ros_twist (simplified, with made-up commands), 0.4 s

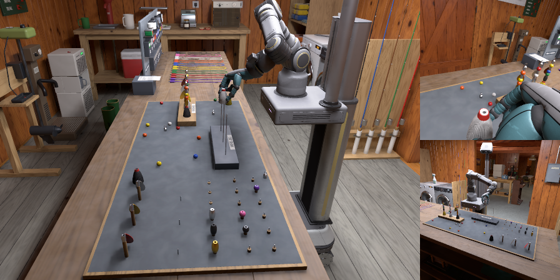R 409 375 204, 46 32 -83, 57 -82 0, 13, tips 12 21 104, 12 57 105, 5 37 58. Base. Camera 519 1308 535, -6 -88 -46, -100 7 0

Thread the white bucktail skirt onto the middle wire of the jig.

twist: {linear: {x: -0.005, y: 0.001, z: -0.005}, angular: {x: 0.00, y: 0.00, z: 0.00}}
gripper: {position: 0.000}
thumb: {thumb_x: 0.000, thumb_y: 0.000, thumb_z: 0.000}
index: {index_x: 0.000, index_y: 0.000, index_z: 0.000}
middle: {middle_x: 0.000, middle_y: 0.000, middle_z: 0.000}
cmd_vel: {linear: {x: 0.000, y: 0.000}, angular: {z: 0.000}}
